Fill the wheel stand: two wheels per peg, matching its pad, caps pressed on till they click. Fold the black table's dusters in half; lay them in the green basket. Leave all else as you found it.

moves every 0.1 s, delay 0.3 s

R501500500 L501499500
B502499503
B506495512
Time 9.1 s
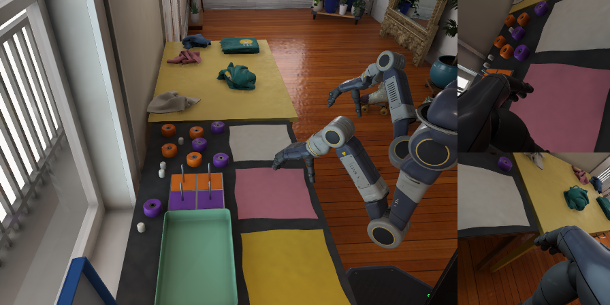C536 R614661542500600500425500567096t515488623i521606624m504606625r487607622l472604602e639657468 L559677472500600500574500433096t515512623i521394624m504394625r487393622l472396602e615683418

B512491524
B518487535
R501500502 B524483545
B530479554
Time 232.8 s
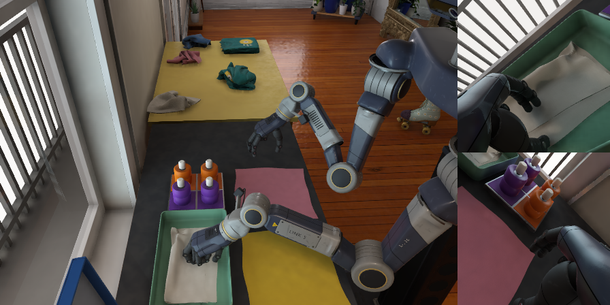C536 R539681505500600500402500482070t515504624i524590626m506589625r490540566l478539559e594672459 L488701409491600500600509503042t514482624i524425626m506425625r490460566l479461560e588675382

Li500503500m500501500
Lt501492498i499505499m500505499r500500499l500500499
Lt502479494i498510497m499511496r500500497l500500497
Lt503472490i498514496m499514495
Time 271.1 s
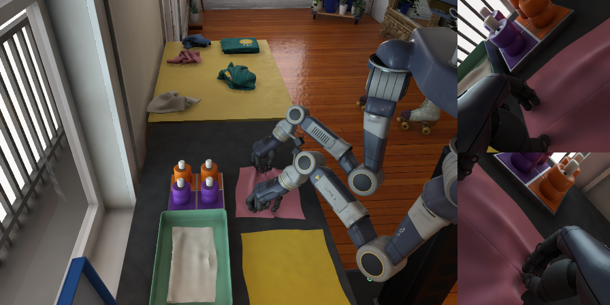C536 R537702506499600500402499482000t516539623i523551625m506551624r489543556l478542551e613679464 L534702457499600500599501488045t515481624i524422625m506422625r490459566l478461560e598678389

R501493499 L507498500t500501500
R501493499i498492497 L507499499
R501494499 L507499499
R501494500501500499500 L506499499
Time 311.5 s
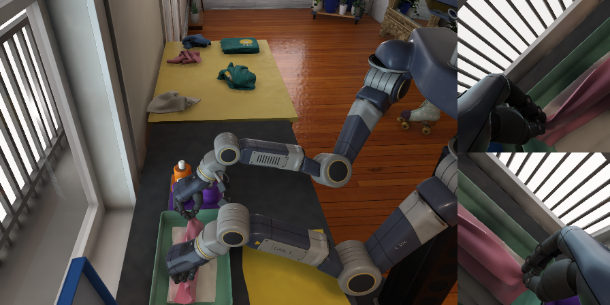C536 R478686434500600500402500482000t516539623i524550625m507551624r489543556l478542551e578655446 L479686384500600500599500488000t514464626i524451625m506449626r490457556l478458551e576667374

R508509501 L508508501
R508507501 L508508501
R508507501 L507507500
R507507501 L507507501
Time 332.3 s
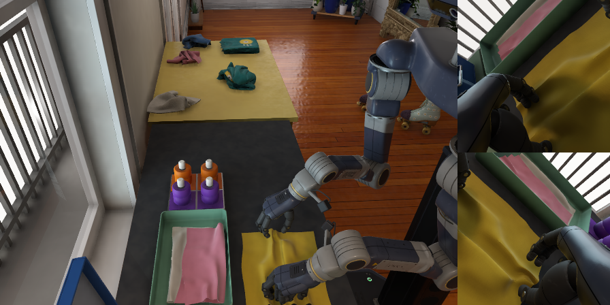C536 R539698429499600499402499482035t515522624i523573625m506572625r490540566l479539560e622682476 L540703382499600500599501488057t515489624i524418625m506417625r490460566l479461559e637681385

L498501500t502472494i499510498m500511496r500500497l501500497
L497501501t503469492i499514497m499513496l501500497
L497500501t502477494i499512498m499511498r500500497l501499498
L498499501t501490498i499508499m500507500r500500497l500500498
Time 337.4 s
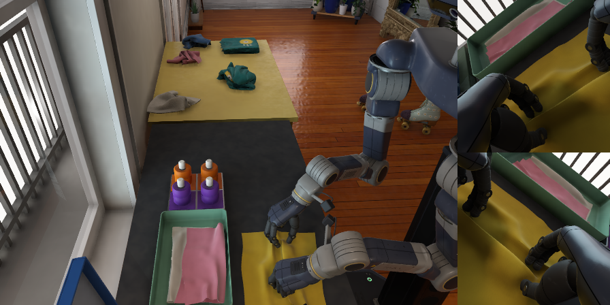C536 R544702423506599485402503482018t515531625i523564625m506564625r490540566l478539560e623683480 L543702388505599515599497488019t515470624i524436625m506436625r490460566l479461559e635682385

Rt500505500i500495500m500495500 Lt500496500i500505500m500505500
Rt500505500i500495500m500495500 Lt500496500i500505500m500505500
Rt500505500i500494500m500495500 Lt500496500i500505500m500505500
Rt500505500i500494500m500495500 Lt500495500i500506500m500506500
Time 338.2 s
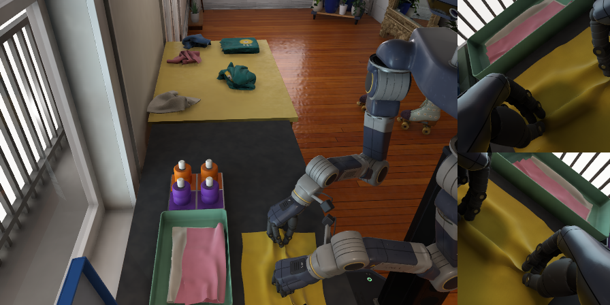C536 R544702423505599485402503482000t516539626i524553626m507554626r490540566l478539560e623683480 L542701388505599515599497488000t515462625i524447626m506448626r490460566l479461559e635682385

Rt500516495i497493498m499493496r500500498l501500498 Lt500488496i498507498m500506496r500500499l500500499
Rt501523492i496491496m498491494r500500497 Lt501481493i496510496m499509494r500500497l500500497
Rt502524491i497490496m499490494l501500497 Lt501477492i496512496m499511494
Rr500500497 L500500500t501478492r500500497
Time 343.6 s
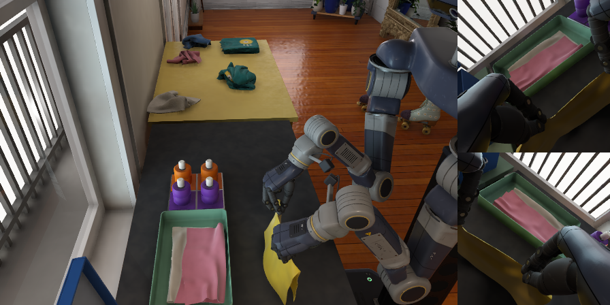C536 R538669425506599485402503482000t516541625i523548625m507553626r490543556l478542551e612673451 L538669390505599515599497488000t515460625i523455624m508451626r490457556l478459551e605680377

R491485506 L492485505
R492487505 L493487504
R494490504 L495490504
R497494503 L497494503
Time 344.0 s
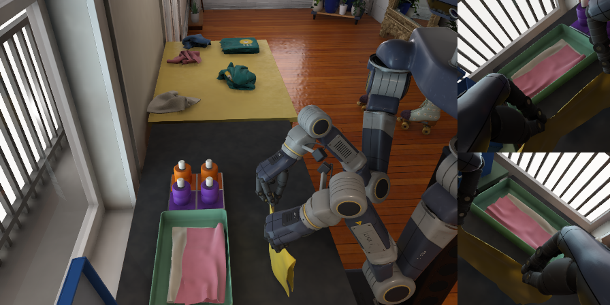C536 R533662427506599485402503482000t516541625i523548625m507553626r490543556l478542551e606669445 L534662392505599515599497488000t515460625i523455624m508451626r490457556l478459551e595677375

hold
hold
hold
hold
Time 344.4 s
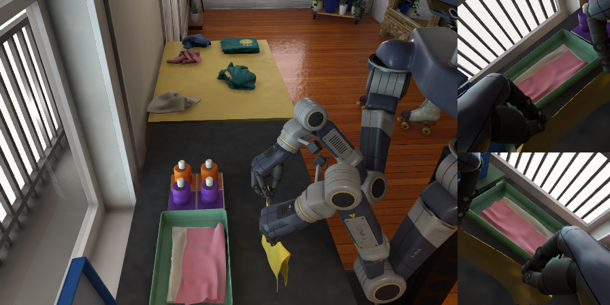C536 R531660428506599485402503482000t516541625i523548625m507553626r490543556l478542551e603667444 L532660393505599515599497488000t515460625i523455624m508451626r490457556l478459551e591675375

hold
hold
hold
hold
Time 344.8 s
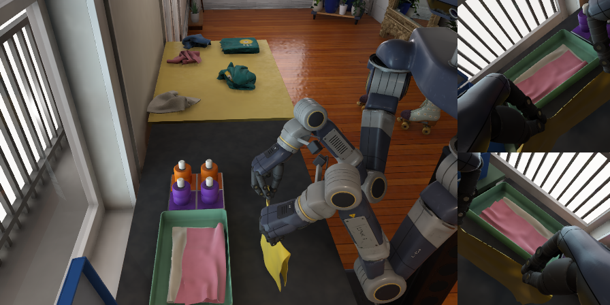C536 R531660428506599485402503482000t516541625i523548625m507553626r490543556l478542551e603667444 L532660393505599515599497488000t515460625i523455624m508451626r490457556l478459551e591675375

hold
hold
hold
hold
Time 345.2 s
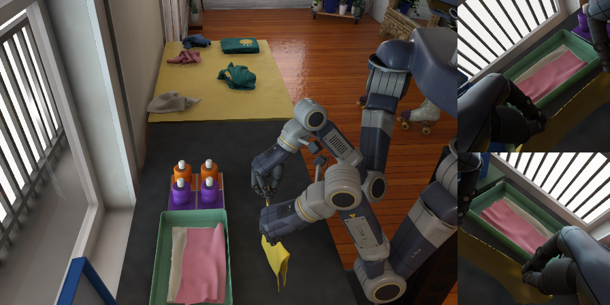C536 R531660428506599485402503482000t516541625i523548625m507553626r490543556l478542551e603667444 L532660393505599515599497488000t515460625i523455624m508451626r490457556l478459551e591676375

hold
hold
hold
hold
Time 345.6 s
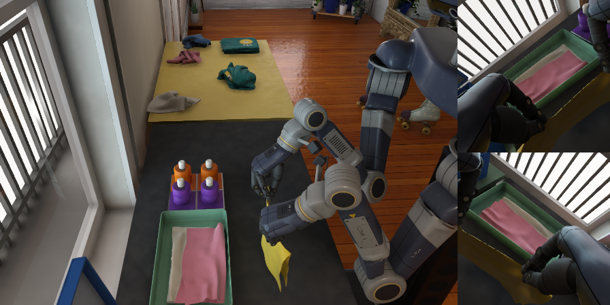C536 R531660428506599485402503482000t516541625i523548625m507553626r490543556l478542551e603667444 L532660393505599515599497488000t515460625i523455624m508451626r490457556l478459551e591676375

hold
hold
hold
hold
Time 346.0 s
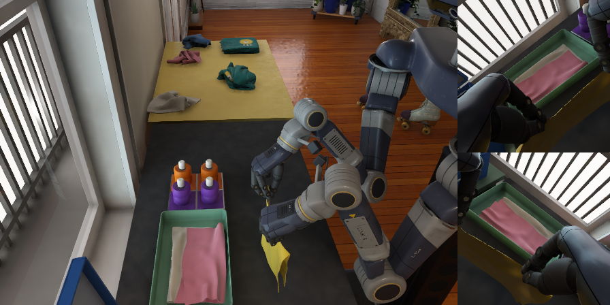C536 R531660428506599485402503482000t516541625i523548625m507553626r490543556l478542551e603667444 L532660393505599515599497488000t515460625i523455624m508451626r490457556l478459551e591676375

hold
hold
hold
hold
hold
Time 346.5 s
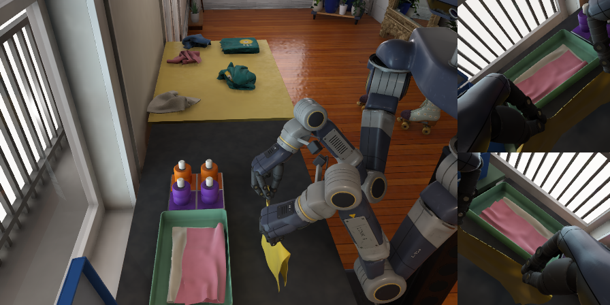C536 R531660428506599485402503482000t516541625i523548625m507553626r490543556l478542551e603667444 L532660393505599515599497488000t515460625i523455624m508451626r490457556l478459551e591676375

R494500500 L495499500
R487500500 L487500500
R481500500 L480500500
R477500500e487490492 L477500499
R475500499 L476500499
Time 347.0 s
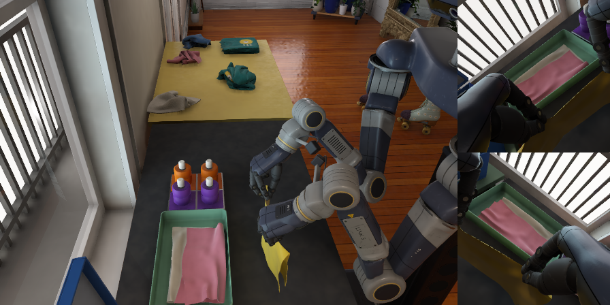C536 R528660428506599485402503482000t516541625i523548625m507553626r490543556l478542551e601666443 L529660393505599515599497488000t515460625i523455624m508451626r490457556l478459551e589675375

R475499499 L475499499
R475499500 L475499499
R476500500 L476500499
R477501500 L477501500
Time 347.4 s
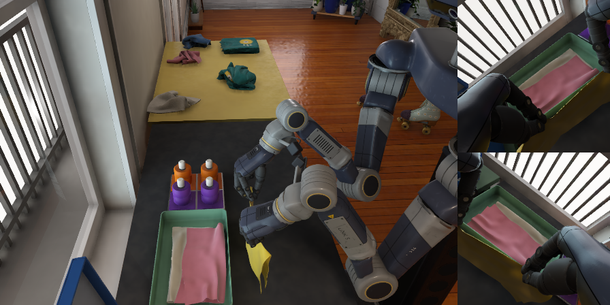C536 R517660427506599485402503482000t516541625i523548625m507553626r490543556l478542551e595661440 L518660392506599515599496488000t515460625i523455624m508451626r490457556l478459551e584672374

R479501500 L478501500
R481502500 L481501499
R482502499 L483502499
R483503500 L483503500
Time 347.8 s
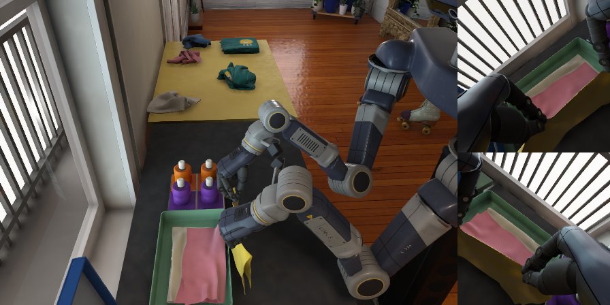C536 R506661427506599485402503482000t516541625i523548625m507553626r490543556l478542551e588658440 L507661392506599515599496488000t515460625i523455624m508451626r490457556l478459551e578668374

R484503500 L484503500
R485503500 L485502500
R486503500 L486503500
R487502500 L487503500
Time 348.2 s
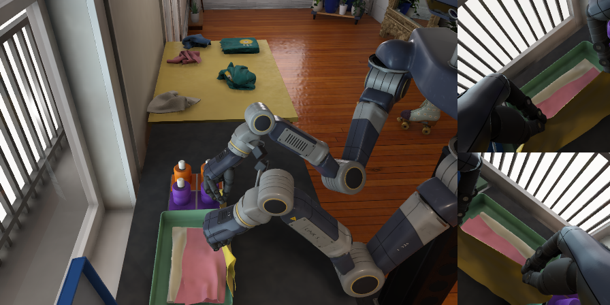C536 R498662427506599485402503482000t516541625i523548625m507553626r490543556l478542551e584655441 L499662392506599515599496488000t515460625i523455624m508451626r490457556l478459551e575666374

R487502501 L487502500
R488503500 L488502500
R489503500 L489502500
R489502501 L489502500
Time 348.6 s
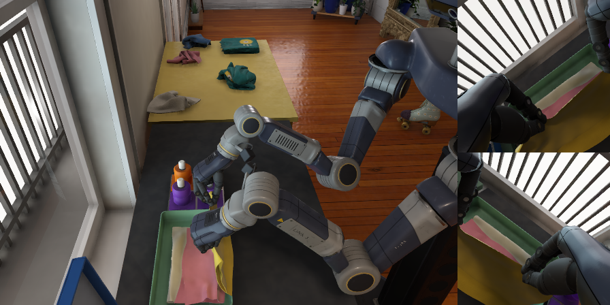C536 R491664427506599485402503482000t516541625i523548625m507553626r490543556l478542551e580653442 L493664392505599515599496488000t515460625i523455624m508451626r490457556l478459551e573664374

R490502501e494493500 L490503500
R493504500 L493505500
R496507500 L496506500
R499508501 L499507500
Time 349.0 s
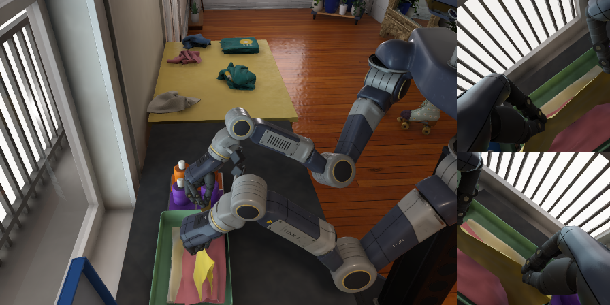C536 R486665427506599485402503482000t516541625i523548625m507553626r490543556l478542551e577650442 L487665391505599515599496488000t515460625i523455624m508451626r490457556l478459551e571662374

R502507501 L501507501
R503508501 L503508501
R504508501 L504508501
R504507501 L505508501
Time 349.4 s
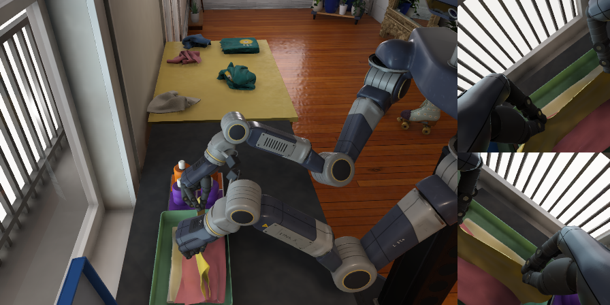C536 R485668426506599485402503482000t516541625i523548625m507553626r490543556l478542551e577651443 L486669391505599515599497488000t515460625i523455624m508451626r490457556l478459551e571662374

R504507501 L505507501
R505507501 L504507500
R504507501 L504506500
L503503501
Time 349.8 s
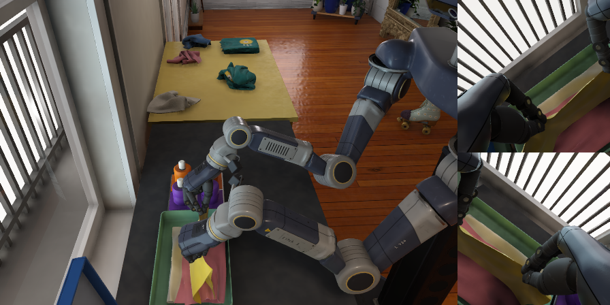C536 R486672426505599485402503482000t516541625i523548625m507553626r490543556l478542551e579653443 L487672392505599515599497488000t515460625i523455624m508451626r490457556l478459551e574665374

R502501501
hold
hold
hold
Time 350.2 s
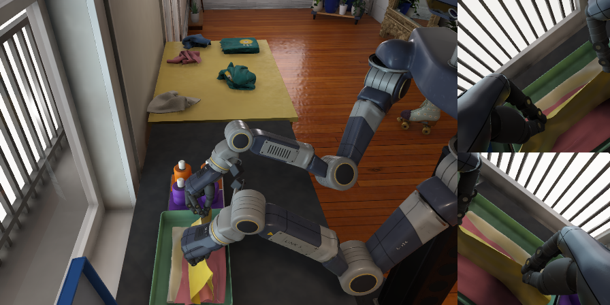C536 R487674427505599485402503482000t516541625i523548625m507553626r490543556l478542551e580655444 L488674391505599515599497488000t515460625i523455624m508451626r490457556l478459551e575666374

hold
hold
hold
hold
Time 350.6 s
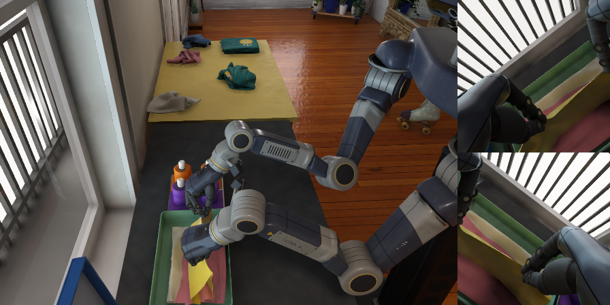C536 R487674427506599485402503482000t516541625i523548625m507553626r490543556l478542551e580655444 L488674391505599515599497488000t515460625i523455624m508451626r490457556l478459551e575666375

hold
R497503501 L498503501
R494508501 L494507500
R492510500 L492510500
R492510500 L492510500
R492510501 L493510500
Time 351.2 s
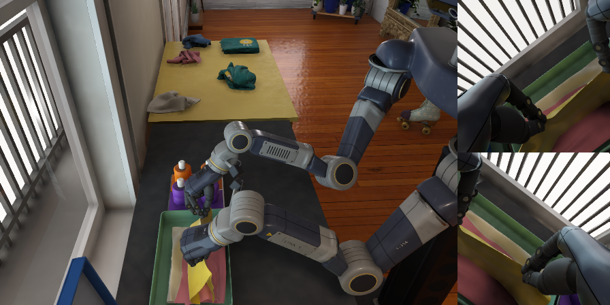C536 R486676426506599485402503482000t516541625i523548625m507553626r490543556l478542551e580655444 L487676391505599515599497488000t515460625i523455624m508451626r490457556l478459551e575666375

R493510501 L493510500
R493510501 L493510501
R493509500 L492509501
R492509500 L492509500
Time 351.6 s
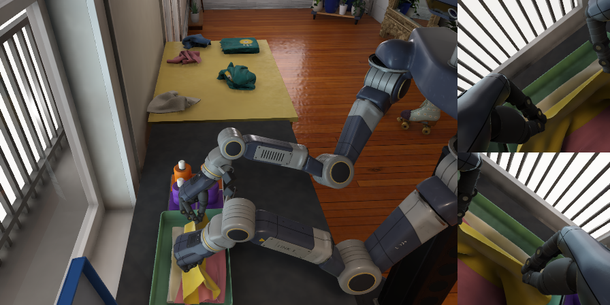C536 R482681426506599485402503482000t516541625i523548625m507553626r490543556l478542551e578654446 L483681391505599515599497488000t515460625i523455624m508451626r490457556l478459551e575665375

R492509500 L493509500
R493509501 L494509500
R494508501 L494508500
R495508501 L494507500
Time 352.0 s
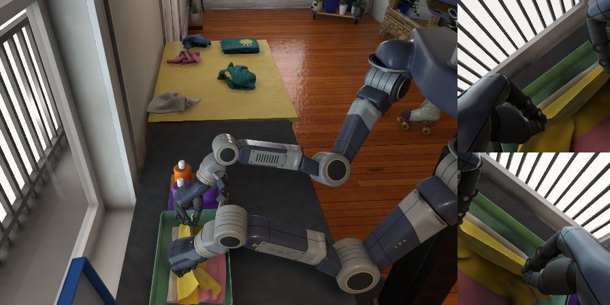C536 R478686426506599485402503482000t516541625i523548625m507553626r490543556l478542551e575653447 L479685391505599515599497488000t515460625i523455624m508451626r490457556l478459551e573664375

R495507500 L494507500
R495507500 L495507500
R495506501 L495506501
R496506501 L496505501
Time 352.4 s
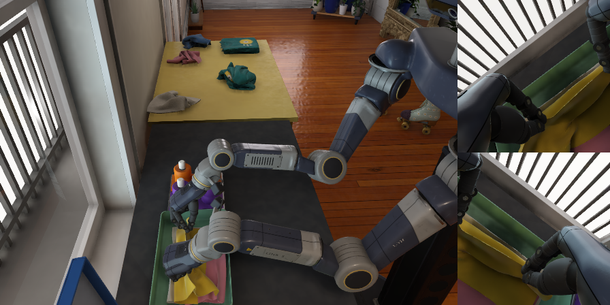C536 R475689426506599485402503482000t516541625i523548625m507553626r490543556l478542551e573652448 L476689391505599515599496488000t515460625i523455624m508451626r490457556l478459551e572663375

R496505500 L497505500
L499503500
R500500501
hold
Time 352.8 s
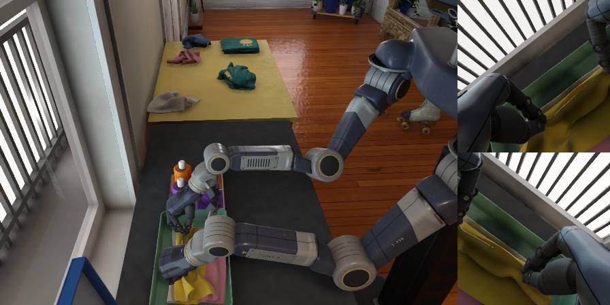C536 R472692426506599485402503482000t516541625i523548625m507553626r490543556l478542551e572651450 L473692391505599515599497488000t515460625i523455624m508451626r490457556l478459551e571662375

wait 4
R502499501
hold
hold
hold
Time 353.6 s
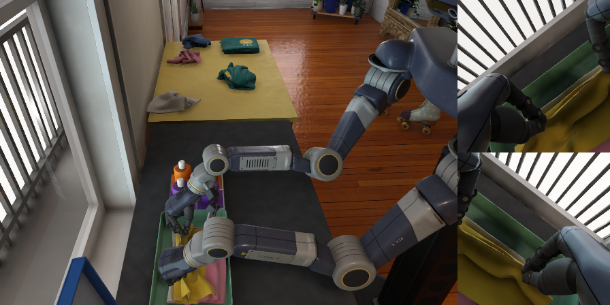C536 R472693426505599485402503482000t516541625i523548625m507553626r490543556l478542551e571651450 L473693391505599515599497488000t515460625i523455624m508451626r490457556l478459551e571662375

R498499501 L498499500
R496498501 L495498500
R495498501 L494498501
R495498501 L495498501
R495497501 L496498500
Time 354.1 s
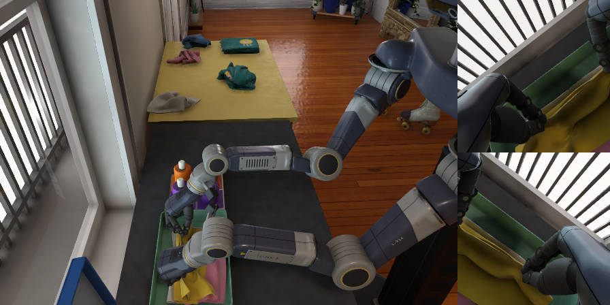C536 R471692426505599485402503482000t516541625i523548625m507553626r490543556l478542551e570651450 L472692391505599515599497488000t515460625i523455624m508451626r490457556l478459551e570661375

R496498500 L496497500
R496498500 L495497500
R495498501 L495498500
hold
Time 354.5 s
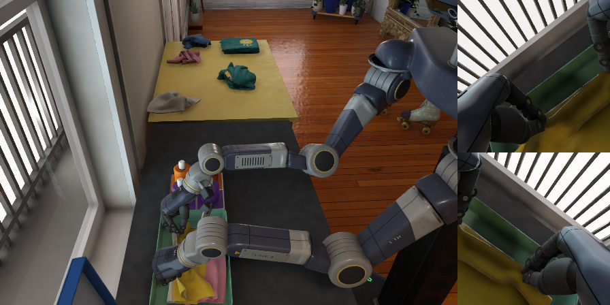C536 R468692426506599485402503482000t516541625i523548625m507553626r490543556l478542551e568648451 L469692391505599515599497488000t515460625i523455624m508451626r490457556l478459551e568659375

R500499501
hold
hold
R502499501
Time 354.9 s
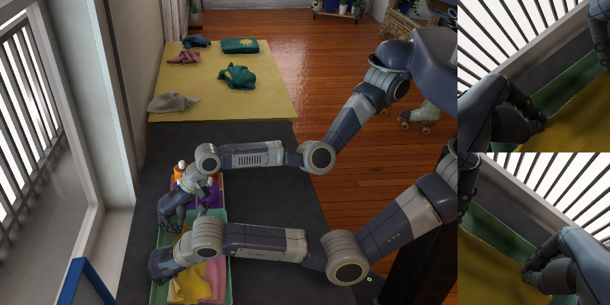C536 R467692426505599485402503482000t516541625i523548625m507553626r490543556l478542551e566647451 L468692391505599515599497488000t515460625i523455624m508451626r490457556l478459551e567658376

L501499501
R500500501 L500500501
R498502501 L498501500
R497502501 L497502500
R496502500 L496503501
R497502500 L496502501
R497502501 L497502500
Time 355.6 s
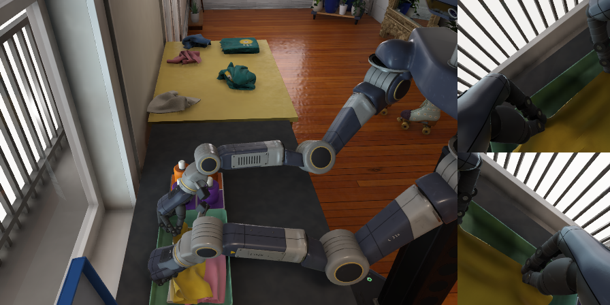C536 R466693426506599485402503482000t516541625i523548625m507553626r490543556l478542551e565646452 L467692391505599515599497488000t515460625i523455624m508451626r490457556l478459551e566657376

R498501501 L499501500
R500500501 L500500501
hold
hold
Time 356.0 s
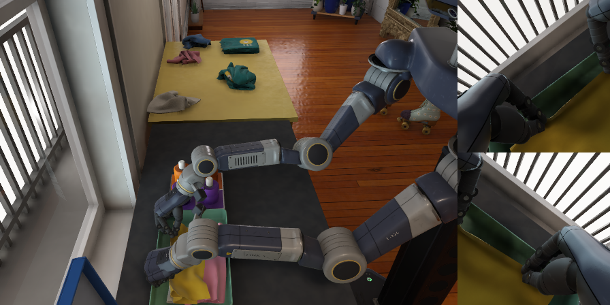C536 R464694426506599485402503482000t516541625i523548625m507553626r490543556l478542551e563644453 L465694391505599515599497488000t515460625i523455624m508451626r490457556l478459551e565656376

hold
Rt501519492i498494497m498491495 Lt502480492i498504498m497509495
Rt500509496i500502500m499498497r500498502l501499502 Lt501490496i500496501m498501497r500501502l500500501
Rt499494499i501511502m499508499r500498507l501498505 Lt500505499i502486502m500489499r500502507l501502506
Rt499487499i501512500m500512499 Lt500512500i501480502m500485500r500502509l501502507
Rt500484500i500514500m500513500r500499504l500499504 Lt500514500i501483501m499485500
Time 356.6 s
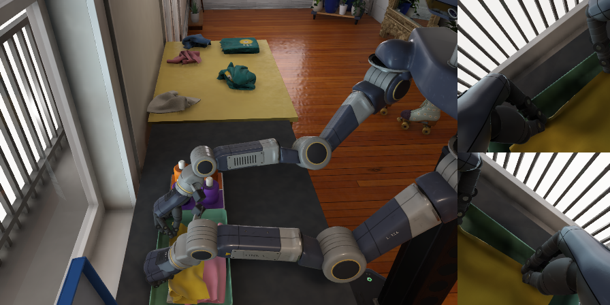C536 R464694426505599485402503482000t516541625i523548625m506553626r490543556l478542551e563644453 L465694391505599515599497488000t515460625i523455624m507450626r490457556l478459551e565655376

Rt500490500m500507500r500500502 Lt500509500i500489499m499492500r500500504l500501503
Rt500497500m500504501r500500502l500500502 Li500496500l500500502
Rl500500502 Ll500500501
Rr500500502
